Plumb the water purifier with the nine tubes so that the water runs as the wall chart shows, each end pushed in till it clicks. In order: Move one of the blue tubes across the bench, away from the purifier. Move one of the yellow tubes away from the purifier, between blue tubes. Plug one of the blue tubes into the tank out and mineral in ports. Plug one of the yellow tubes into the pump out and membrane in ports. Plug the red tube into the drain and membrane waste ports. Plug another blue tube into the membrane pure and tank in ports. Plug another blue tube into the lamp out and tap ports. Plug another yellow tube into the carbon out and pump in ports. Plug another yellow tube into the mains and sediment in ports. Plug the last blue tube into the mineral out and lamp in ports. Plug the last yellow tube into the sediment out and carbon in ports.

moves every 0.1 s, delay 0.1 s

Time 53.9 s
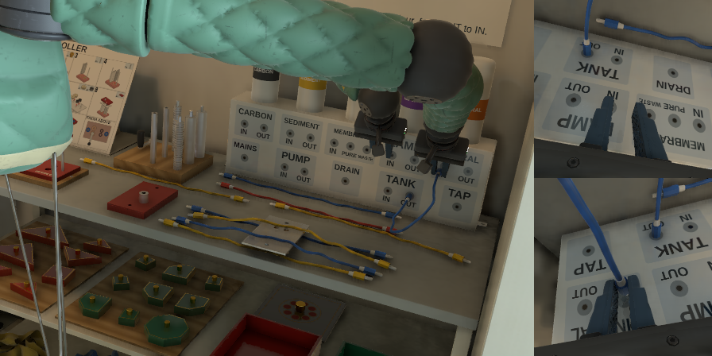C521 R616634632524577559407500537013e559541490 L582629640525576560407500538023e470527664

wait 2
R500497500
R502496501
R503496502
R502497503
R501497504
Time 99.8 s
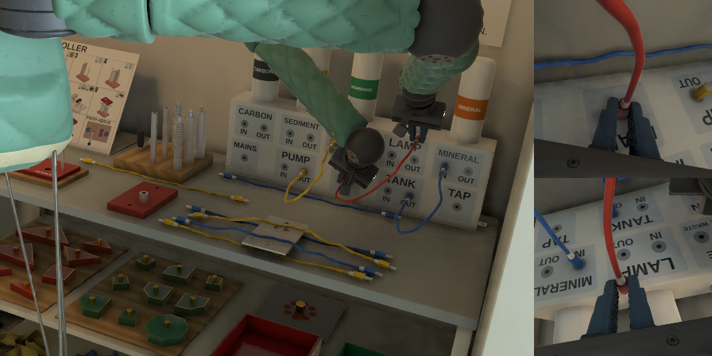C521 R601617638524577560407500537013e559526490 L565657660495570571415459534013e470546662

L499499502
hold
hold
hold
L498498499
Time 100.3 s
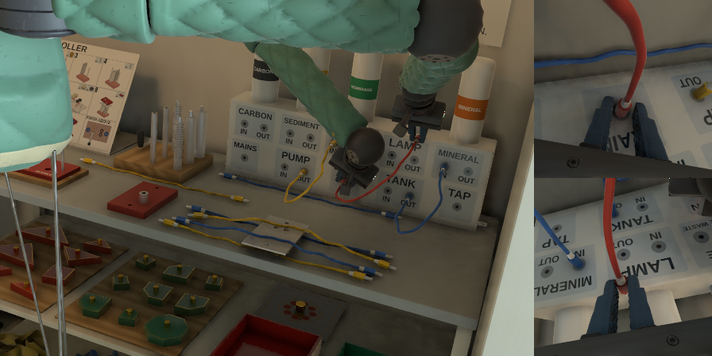C521 R601617638524577560407500537013e559526490 L565658660495570571415459534023e470546662

hold
L498496497
L499493494
L498486488500500498500
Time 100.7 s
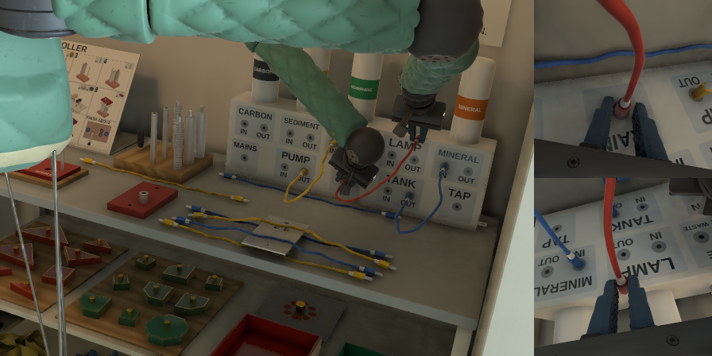C521 R601617638524577560407500537013e559526490 L565657659495570571415459534023e470546662

L494479480499500497500
R495499500 L486474474498500495500
R491500502 L476473471497500491500
R483503504 L469475471496500489500
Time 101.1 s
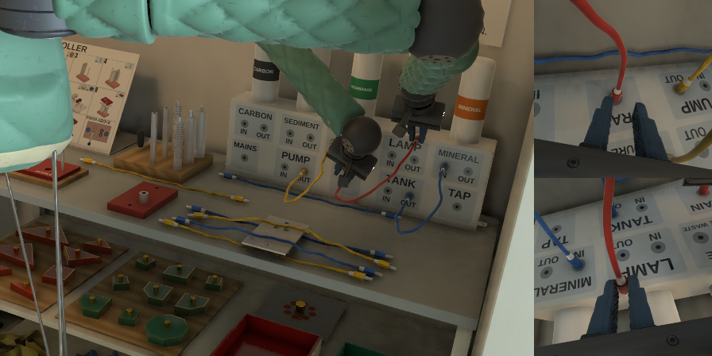C521 R601617638524577560407500537013e559526490 L561648650499572570413465535023e470539664

R473507507 L467474470495500488500
R464511509e499512518 L467475470495500488500
R458513511e498512519 L467475469495500488500
R456514511e498515518 L470477471495500489500e488494515
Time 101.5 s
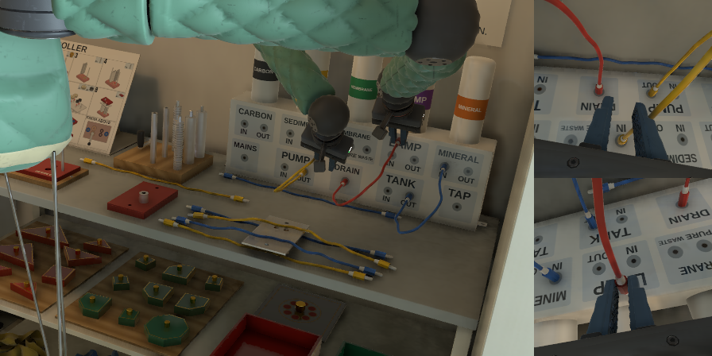C521 R589621642524577560407500537013e559528492 L547638637513575564409484537023e462530675

R455514511 L474478474496499490500
R461519511 L477486480497499493500
R474518512 L485487488498500495500
R486519510500499501500 L491494493
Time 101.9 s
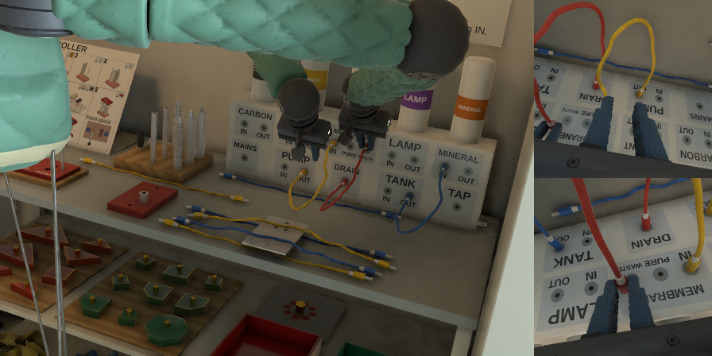C521 R572628647524577560407500538013e559535497 L537630627523576560407499538023e457525681

R494515508
R498508504500500500500
R498502501 L499498500
hold
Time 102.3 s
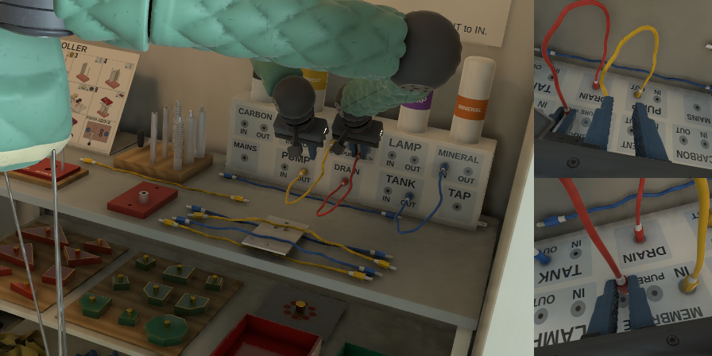C521 R571635650523577560407500537013e558540501 L536629626524577560407499538023e456525681

L498498500500500499500
hold
hold
hold
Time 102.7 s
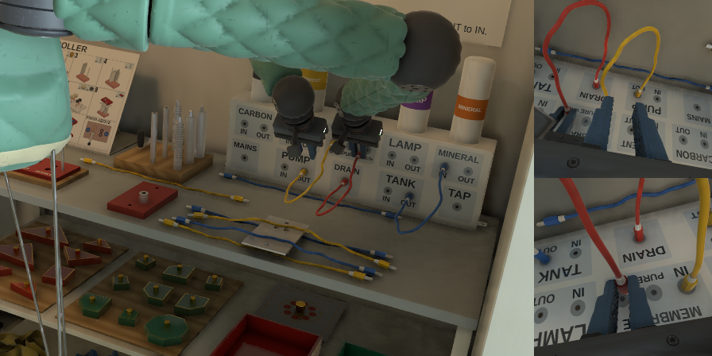C521 R570634650523577560407500537013e558540501 L536629626524576560407500538023e456525681

hold
hold
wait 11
R501498500499500500500e499496510
R503496501
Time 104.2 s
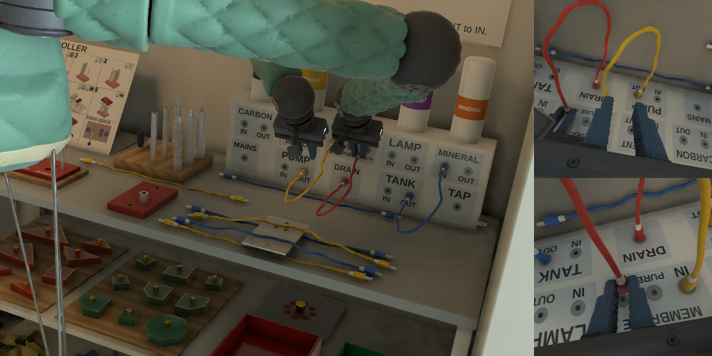C521 R570634650523577560407500537013e558540501 L536629626524576560407500538023e456525681

R503496502
R502496503499500500500
R502498504
R501499506
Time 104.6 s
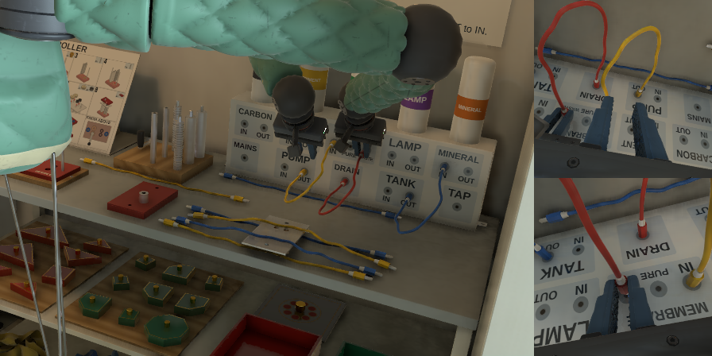C521 R573634651523577559407500537013e558538503 L536629626524576560407500538023e456525682

R500499507
R501499509
R502498511
R502498513
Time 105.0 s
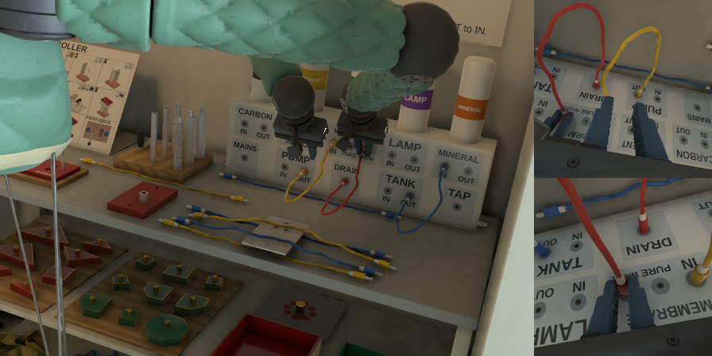C521 R574634653523578558407500537013e557537506 L536629626524576560407500538023e456525682

R502498512
R503499513
hold
hold
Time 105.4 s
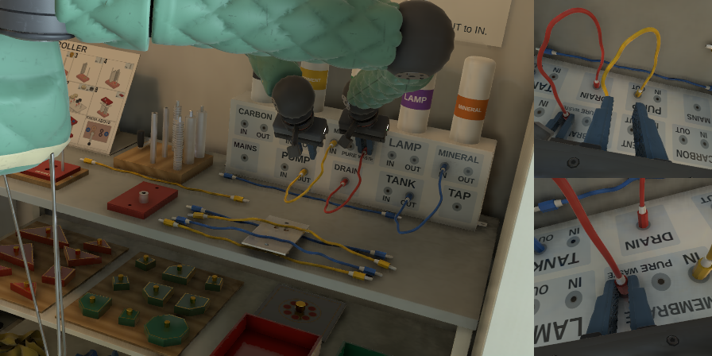C521 R575633656523579557407500537013e557537509 L536629626524576560407500538023e456525682

R500499505
R499499502e498505504
R498499501e499504505
R498499502
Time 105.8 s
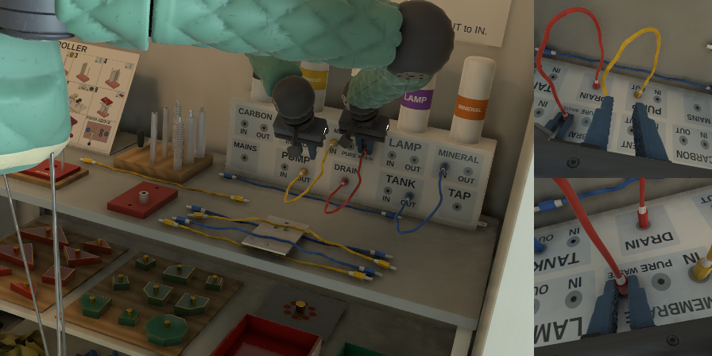C521 R575633656523578558407500537013e557537509 L536629626524576560407500538023e456525682

hold
hold
R498498499500500500500
hold
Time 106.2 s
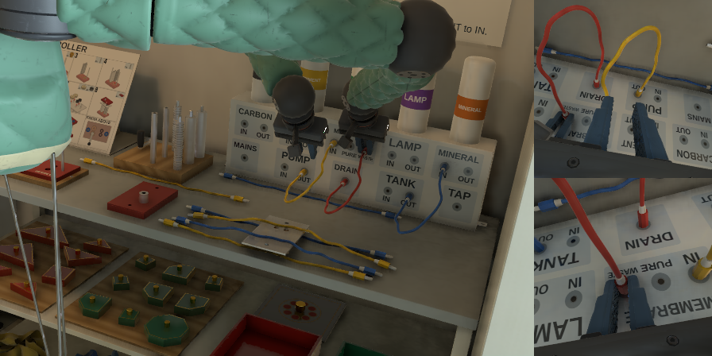C521 R575633656523578558407500537013e557537509 L536629626524576560407500538023e456525682

R498498499
hold
R498498500500500499510
hold
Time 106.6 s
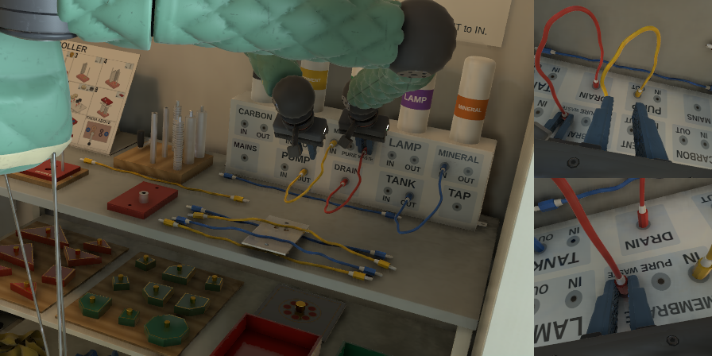C521 R575633656523578558407500537013e557536508 L536629626524576560407500538023e456525682

hold
hold
R498499499
R497496498501500501500
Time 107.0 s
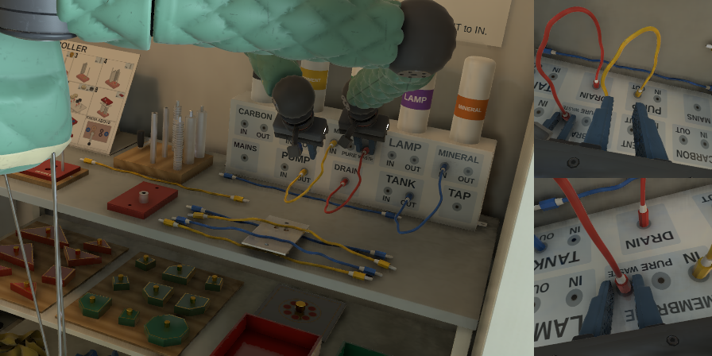C521 R575633656524578558407501537023e557536508 L536629626524576560407500538023e456525681

R496491495
R496483485500503500500
R497476475500507500500 L497498500
R501477472500510500500e503494480 L489493502500495500500
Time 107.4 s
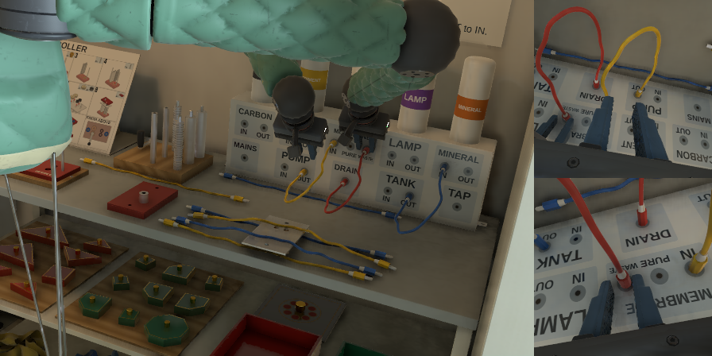C521 R574630653524578558408500539023e558535504 L536629626524576560407500538023e456525681

R504483475500511500500e502497486 L479487505500488500500
R505488479500511499500e500501491 L471484508500483500500
R506490480500511499500 L468483510500482500500
R507487478500513500500 L467481509500481500500
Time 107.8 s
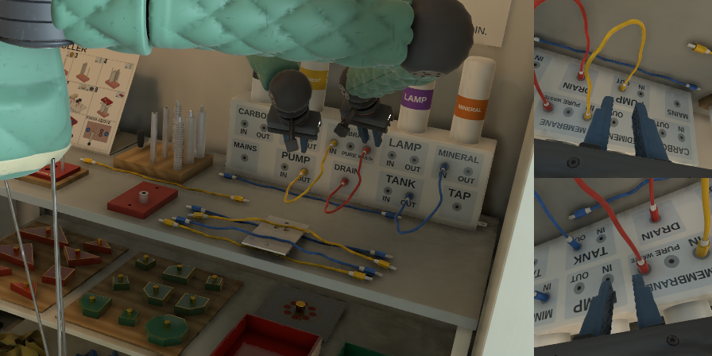C521 R576623641533577554415500553023e559533494 L529625628515576563403500524023e453525684

R507490472499516500500 L466486508500481501500
R508486471500517500500e501500489 L468484506500481500500e494491505
R507487471500517500500e500498491 L469486505500481500500e497482501
R506490471500517499500e499501493 L470488504500481500500e500478497
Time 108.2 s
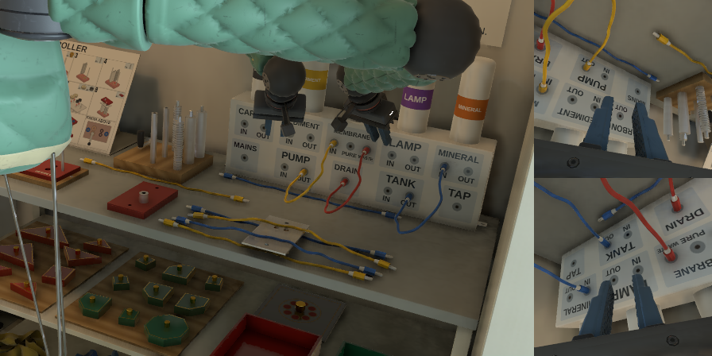C521 R580617630544577545429500570023e559532485 L515618632498577564400500496023e449522688

R506492471500518499500e500504494 L470491503500480501500e498482500
R504494473500517500500e501504497 L472493503500481500500e495495504
R503497474499517500500e500505499 L472496502500481500500e495497504
R502500474499518500500e501506500 L473500501500480500500e499492500
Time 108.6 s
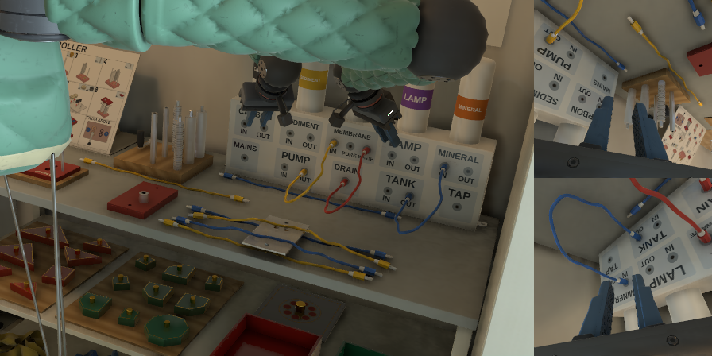C521 R582614618555577533449499586023e559531480 L503615633480577561405500469023e446514689

R501503476500518499500 L475503499500481501500e499497501
R500509476500517499500 L476509497500482501500e498511503
R499514476499517500500 L476514497500481500500
R497521477499518500500 L477521496500481500500
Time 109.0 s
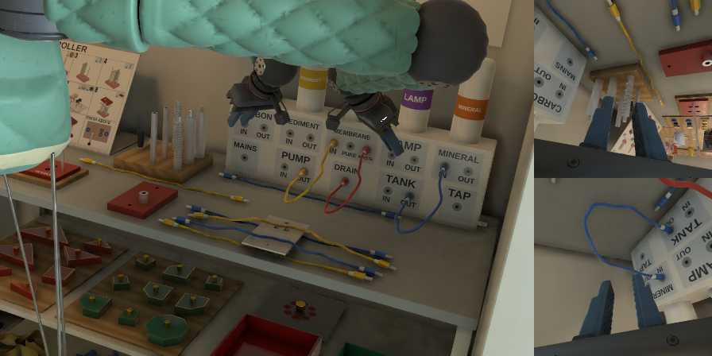C521 R583616607562577518473500596023e559533477 L493617633464576553417500444023e444513691

R496526479500518499500e499520511 L479526495500481500500
R495533481500517499500e499522512 L480533493500481500500
R495537481500517500500e498525513 L482538493500482500500
R493543481499517500500e497530514 L482543491499482500500
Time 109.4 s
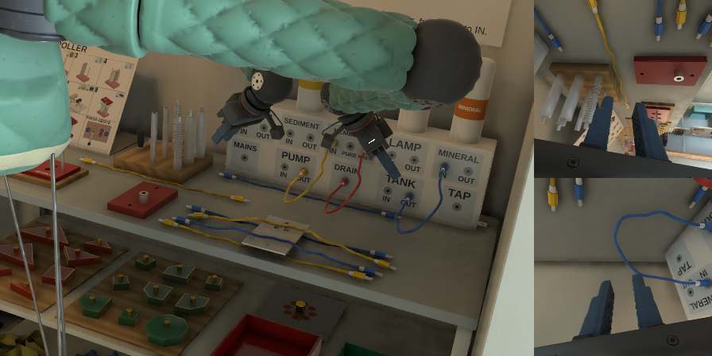C521 R582628597564577501499500600023e559541479 L484628631450576541437500422023e442523694

R493543482500517499500e495534517 L484544491500482499500
R492544484500516499500e495534516 L484544491500483500500e492546502
R493541485500514500500e494531515 L486541492500485500500e490546503
R495530490500509500500e495523512 L490532495499490499500e494533500
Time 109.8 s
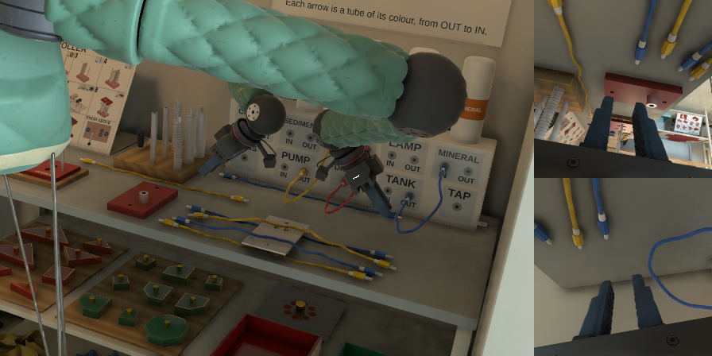C521 R580648590563577485524500597023e557553483 L477648627441576526460500408023e440540695

R497518496 L495520498e500518497
R498508499 L498509499
R498502500 L499502499500500500500
hold
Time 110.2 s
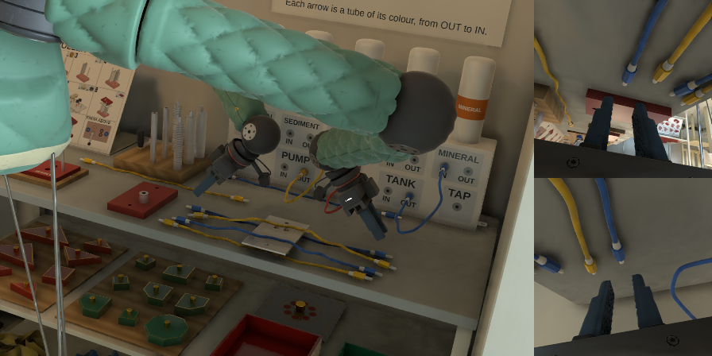C521 R579658587561577480532500595023e556559485 L475658626439577520468500405023e438549696

hold
hold
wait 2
R500498500 L498499500
hold
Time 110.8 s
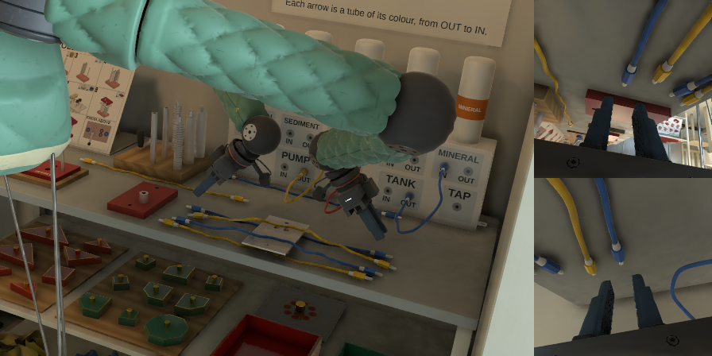C521 R579658587561577480531500595023e556559485 L475658626439577520468500405023e438549696

hold
hold
R499505500500502500500 L499505500500501500500
R499512500500503500500 L499512500500502500500
R499519500499503500500 L499520500
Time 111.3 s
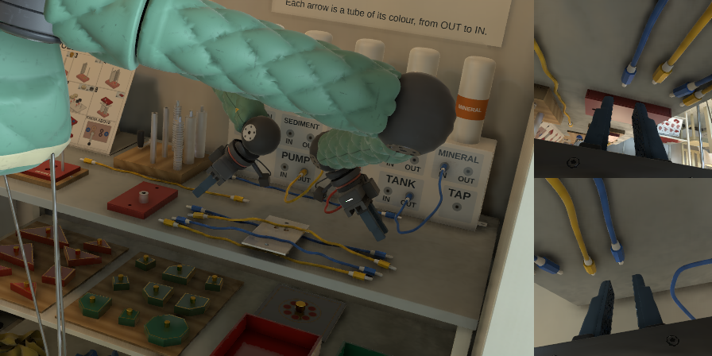C521 R579659587561577479532500595023e556560485 L475659626439577521468500405023e438549695

R499522500e495516514 L500522499500501499500
R499518500500501500500e496512512 L499519499500501499500
R498510500e497509509 L499511500
R498504499e498507507 L498505500
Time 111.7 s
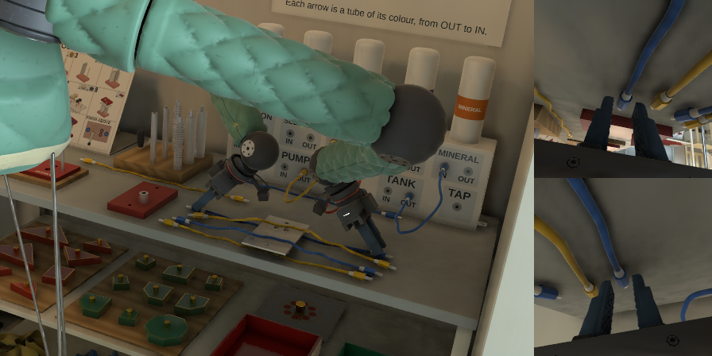C521 R579668587560577477535501594023e554565488 L475668626440577522466500406023e440555693

hold
R499498500
R499499500500500500478 L499499500500500500477
hold
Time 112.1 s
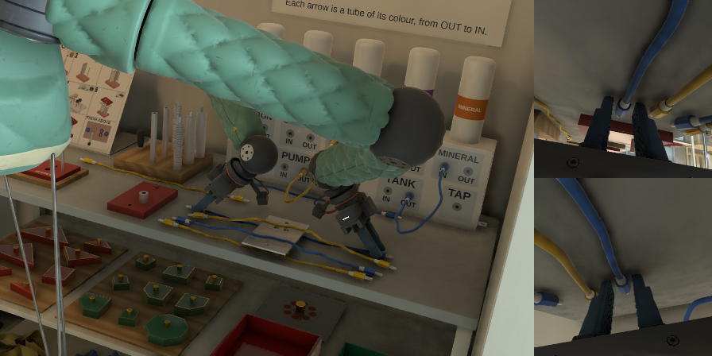C521 R579669587560577477535500594023e554566489 L475669626440577522466500406023e440556693

hold
hold
hold
hold
R500495503 L501496506
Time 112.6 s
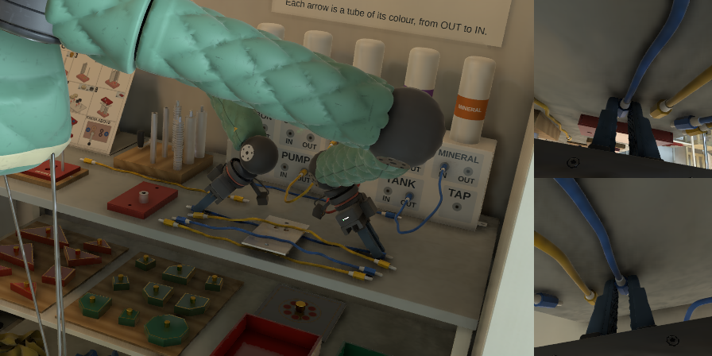C521 R579669587560577477535501594013e554566489 L475669626440577522466500406013e440556693

R501494506500502499500 L503494512500501500500
R501495509500504500500 L506495519500503500500
R501497509500504500500 L507498523500504500500
R502497509500504500500 L508499525500505500500
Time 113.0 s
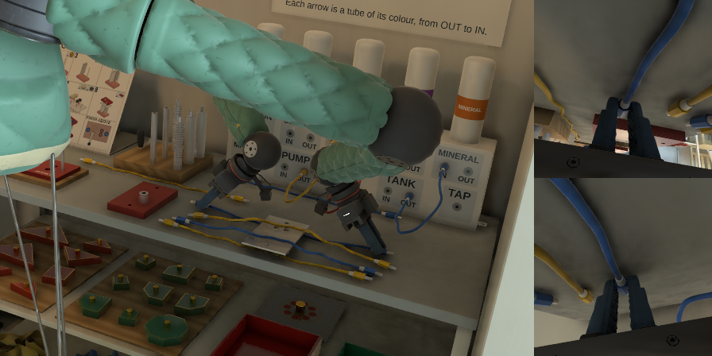C521 R580668590559577475539500592013e554566491 L477668632440577524463500407013e439554694

R501498509500504500500 L508499525500505500500
R501498507500504499500 L508498521501504499500
R501498505500503499500 L506498516500503499500
L502498508500502500500
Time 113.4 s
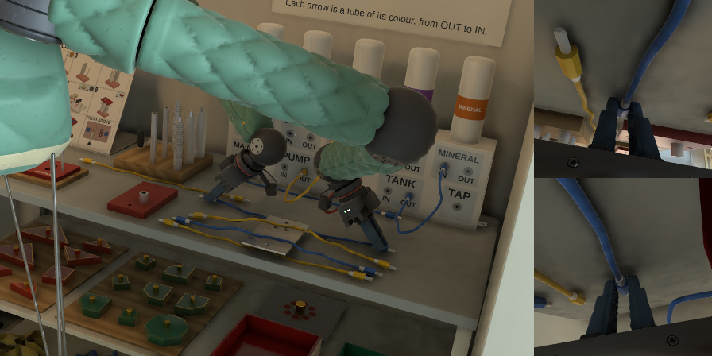C521 R581668593558576471544500590013e553567495 L481668641442577527457500410013e437552695

hold
hold
L500499500
hold
R499495499 L499496500
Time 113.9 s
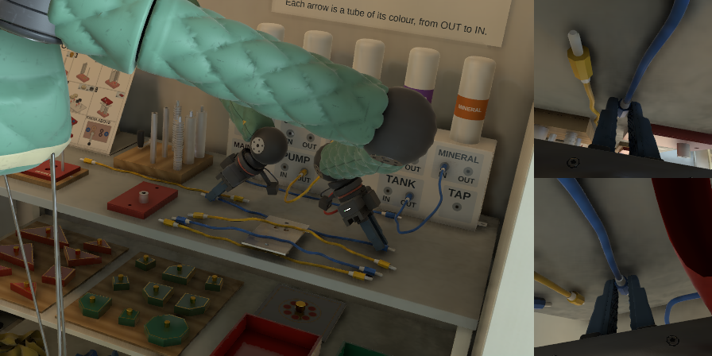C521 R581668593558576471544500590013e553568496 L482668643442577528456500410013e437551696

R498489497e501496503 L499489500
R496480492e503491497 L499479500
R493470485e504488488 L498470499
R492463481e505484483 L498464499
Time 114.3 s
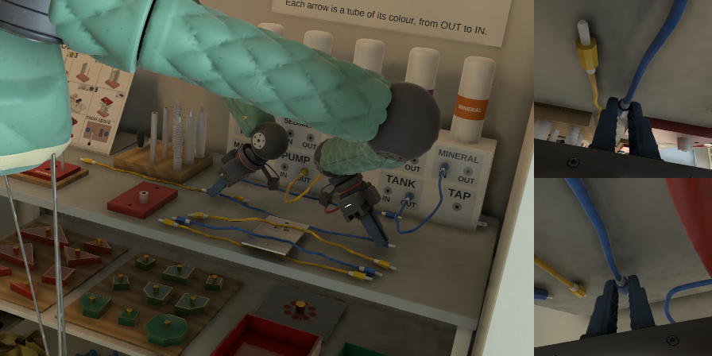C521 R581664592558576471544500590013e554565494 L482664643442577528456500410013e436548697

R493458482e505482483 L499462499
R495457487e505481487 L499461500
R498458494500499500500e504481493 L500458501500501501500
R502459502500495500500e503482497 L505456503500505500500
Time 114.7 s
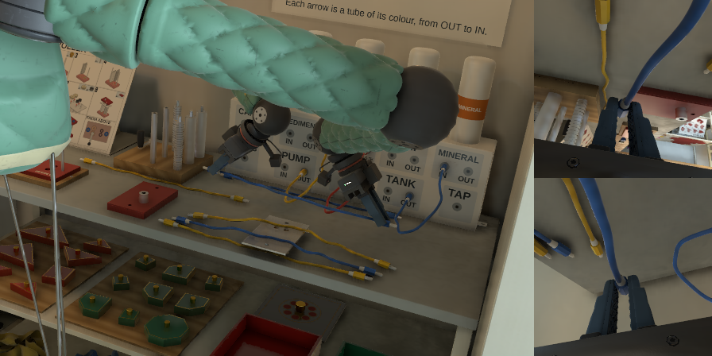C521 R578647585558577472544500590013e557556484 L482648643442577528456500410013e434539700

R507456509500489500500e503479497 L511456506500510500500
R509460513500485501500e503478496 L516462508500514501500
R511465516501482501500e502481497 L520466509500516501500
R511472516502481500500e502483494 L523470509501517500500
